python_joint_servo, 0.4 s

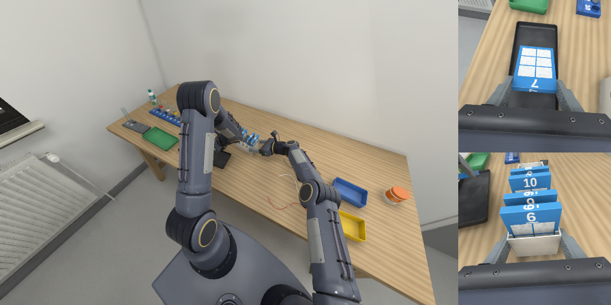R joints -25 99 -1 20 51 53 85, 608 307 43, -1 88 -47, 100 2 0, 74. L joints 10 38 -12 103 -73 57 138, 411 488 76, -15 66 -74, 97 22 0, 69. Torso joints 508. Camera 34 50 717, 50 39 -77, 62 -79 0
right.servo_j([-0.436, 1.732, -0.017, 0.356, 0.892, 0.929, 1.485])
right.gripper.move(0.074)
left.servo_j([0.180, 0.657, -0.214, 1.792, -1.270, 0.998, 2.405])
left.gripper.move(0.069)
torso.move(0.508)

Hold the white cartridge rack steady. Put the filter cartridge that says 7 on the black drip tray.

right.servo_j([-0.435, 1.734, -0.015, 0.355, 0.893, 0.928, 1.482])
right.gripper.move(0.063)
left.servo_j([0.179, 0.668, -0.222, 1.800, -1.287, 0.988, 2.431])
left.gripper.move(0.063)
